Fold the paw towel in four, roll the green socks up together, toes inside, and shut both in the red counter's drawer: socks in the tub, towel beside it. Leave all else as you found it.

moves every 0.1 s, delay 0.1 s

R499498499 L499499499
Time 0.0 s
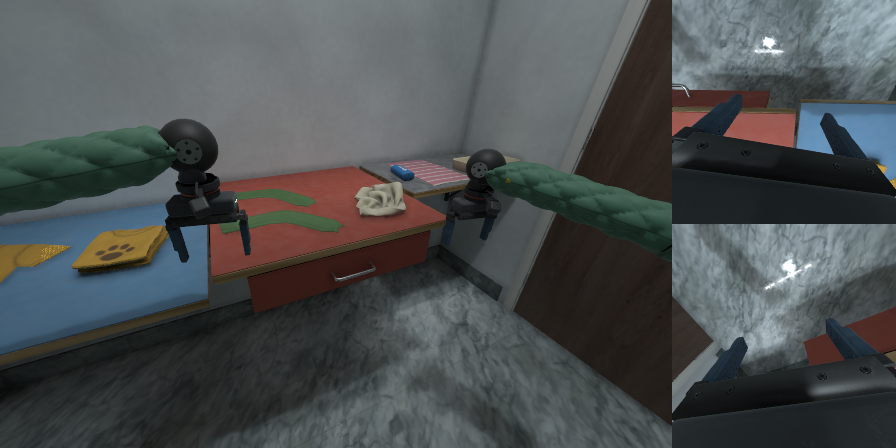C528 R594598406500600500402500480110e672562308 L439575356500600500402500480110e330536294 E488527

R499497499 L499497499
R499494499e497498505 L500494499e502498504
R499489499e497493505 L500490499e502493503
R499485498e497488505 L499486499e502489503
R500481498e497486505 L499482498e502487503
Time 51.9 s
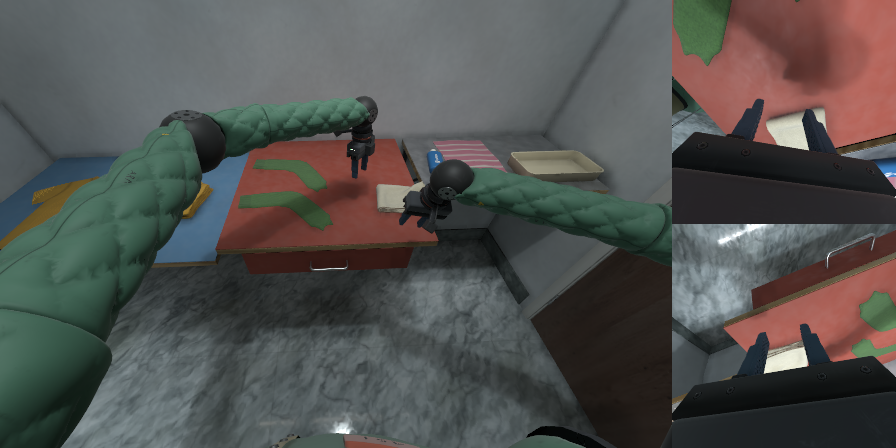C546 R554633380484594531402483503044e671580298 L520634446500600497552502585055e429558361 E497545

L450498526502461500500e493505500
L451498525500462500500e498507499
L453499524500463500500e502509500
L451497526500462500500e505507500
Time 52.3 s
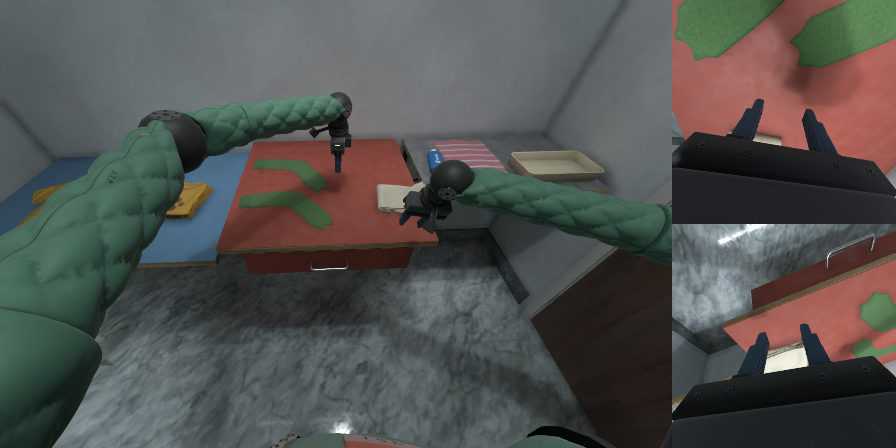C546 R554633380484594531402483503044e671580298 L501634457500600500500500600055e420557360 E497545

L453498523500463500500
L463498517500471500500
L473499512501479500500
L487498506501490500500
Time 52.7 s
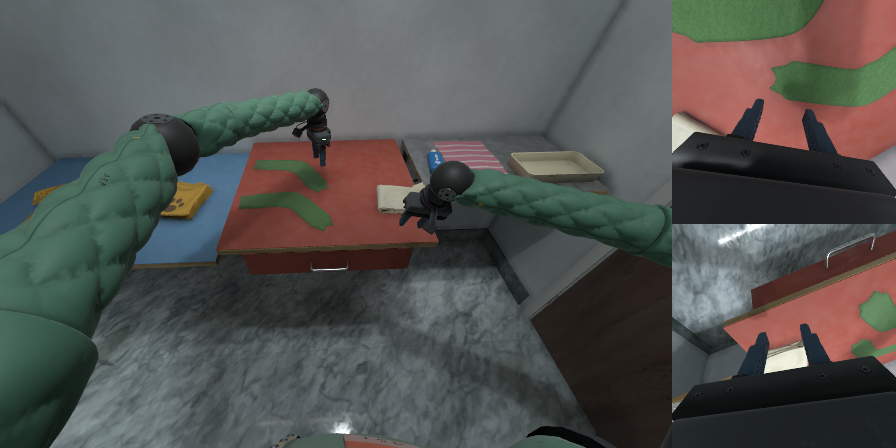C546 R555634380484594531402483503044e671580298 L484634467501600500455501589055e417559359 E497545

L494498501500496501500
hold
hold
L498508498
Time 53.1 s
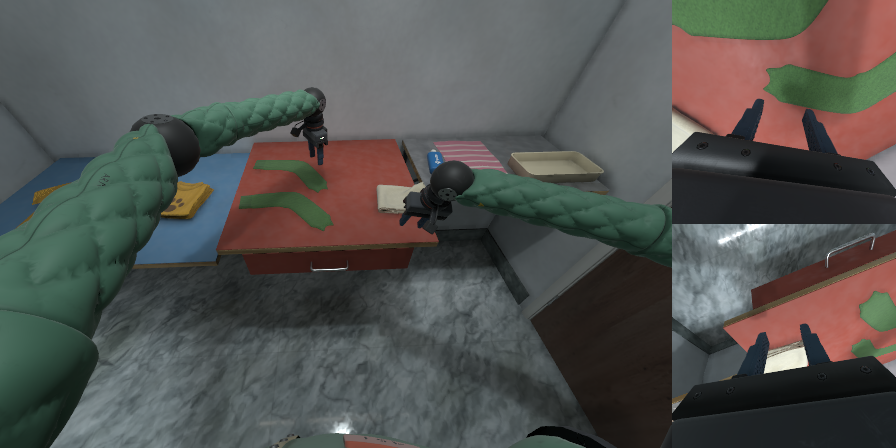C546 R555634380484594531402482503044e671580297 L482634468500600500449500586055e416559359 E497545

L498519498
L498536497e522525500
L499546497501499499500e524530501
L499550497e526534499
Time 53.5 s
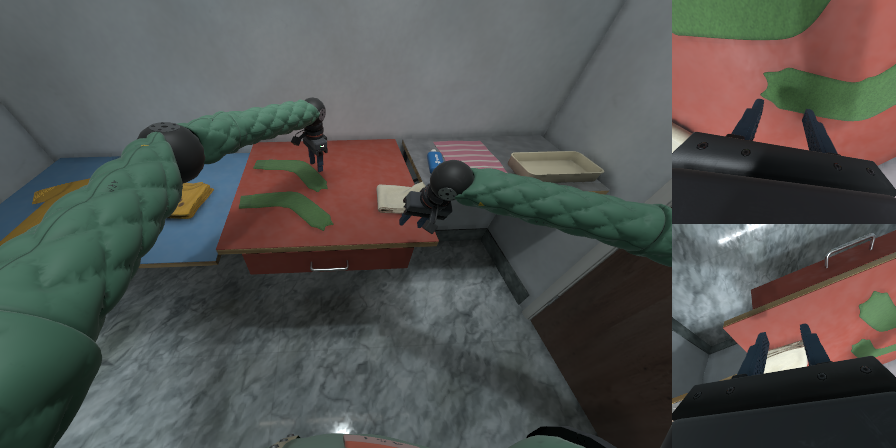C546 R555633380484594531402483503044e671580298 L482644468500600500449500586055e418562359 E497545

L499545497
L499534497
L499522498
L499510498
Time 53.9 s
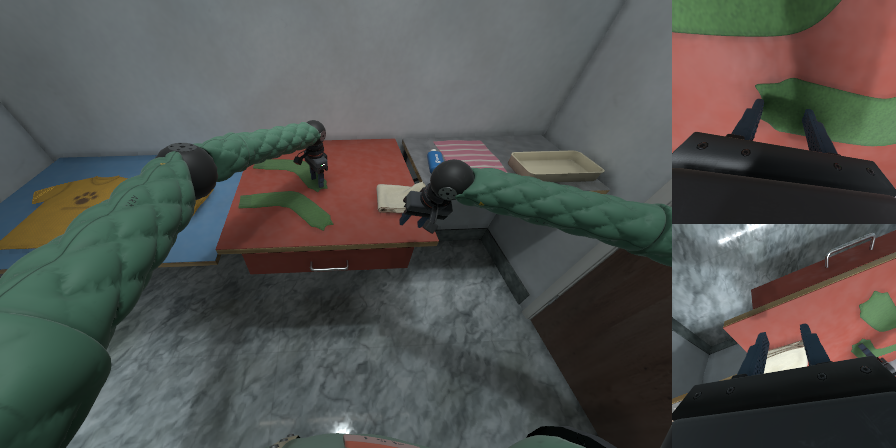C546 R555633380484594531402483503044e671580297 L482662467501600500449500586055e421573358 E497545

hold
L499500498500500500490
L499499498500500500490
L499499498500500500490
